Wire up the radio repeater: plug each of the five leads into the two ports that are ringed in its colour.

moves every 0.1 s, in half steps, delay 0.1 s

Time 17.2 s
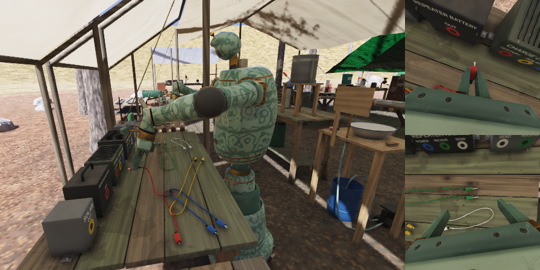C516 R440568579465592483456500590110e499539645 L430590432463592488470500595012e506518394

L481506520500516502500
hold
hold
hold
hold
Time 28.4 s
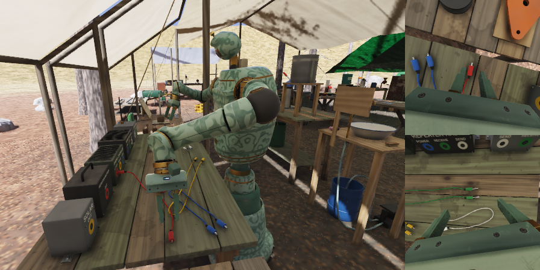C516 R440568579465592483456500590110e499539645 L478597364510592462403500475030e539518380

hold
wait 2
L500512502
L500526502
L500540502500502502500
L500544502498504502500
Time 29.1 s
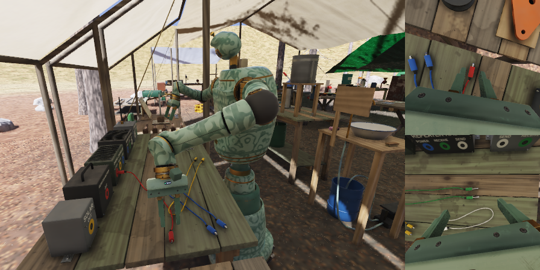C516 R440568579465592483456500590110e499539645 L478601364510592462403500475030e538519380

L502540502
L500534502500502500500
L500522502
L500514500
L500506500
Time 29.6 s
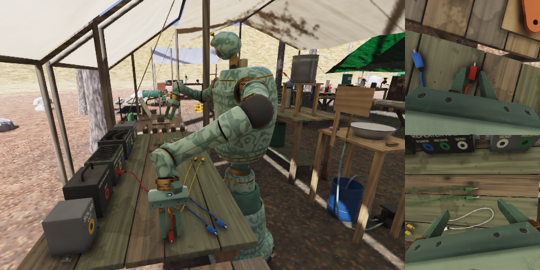C516 R440568579465592483456500590110e499539645 L478610365509592462403500477030e536522381

hold
hold
L502500500500500500470
hold
hold
L500498500
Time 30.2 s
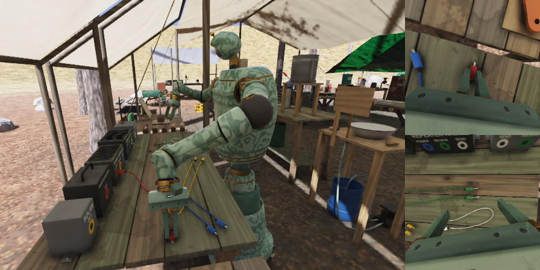C516 R440568579465592483456500590110e499539645 L478611364509592462403500477012e535523381

hold
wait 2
L495474505500504500500
L488446510500508500500
L479414516500516500500
L469400522500524500500e509468496
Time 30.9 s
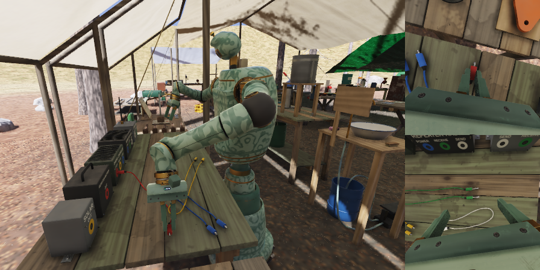C516 R440568579465592483456500590110e499539645 L476601366506592461401500483012e538520380

L456408528500540500500
L445432533500554500500
L441460535498562500500
L442480537498564500500
L442490539500564500500
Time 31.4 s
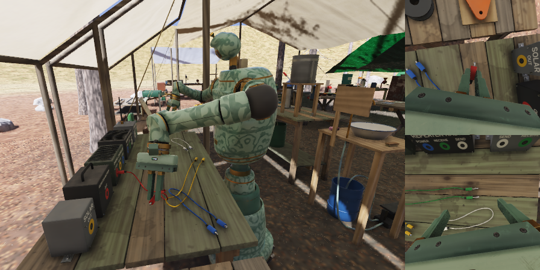C516 R440568579465592483456500590110e499539645 L464586374490592462403500524012e538516380

L441496542500564500500
L441500542500564500500
L444504541500564500500
L443508541500564502500
L444514541500564502500
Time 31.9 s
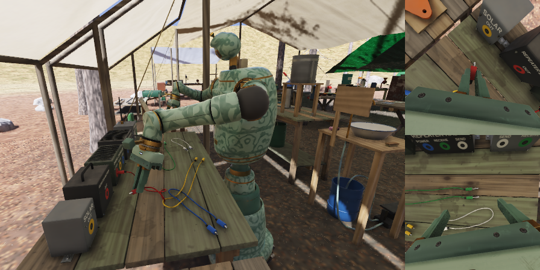C516 R440568579465592483456500590110e499539645 L447586386470592475436500577012e531517381

L445518543500564502500e469504510
L449522542498562500500
L459520534498550500500
L473516521500534500500
L487508508500516502500
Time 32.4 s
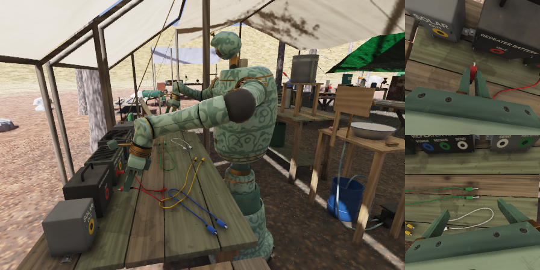C516 R440568579465592483456500590110e499539645 L435591395462592492478500598012e524519384

L496502503
hold
hold
hold
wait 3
L489512516
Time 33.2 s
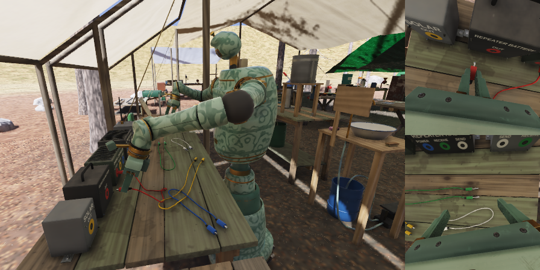C516 R440568579465592483456500590110e499539645 L435592396461592492480500598012e523520384

L476528533
L467540543500502498500
L461540544
L461530534
L463518519
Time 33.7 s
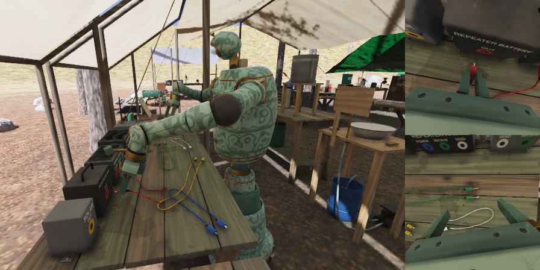C516 R440568579465592483456500590110e499539645 L427600404462592493481500598012e512524390

L475508507
L486502501
L494498499
hold
hold
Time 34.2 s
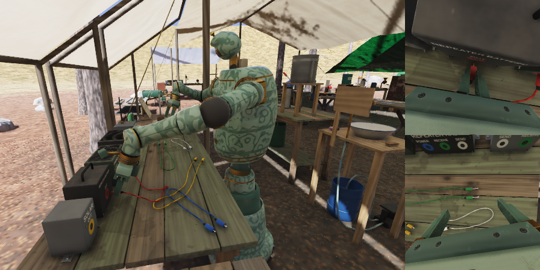C516 R440568579465592483456500590110e499539645 L422602406462592493481500598012e509525392

hold
hold
hold
L502498500
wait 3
L498498500
L494500499
L491500498
L491500498500498502500
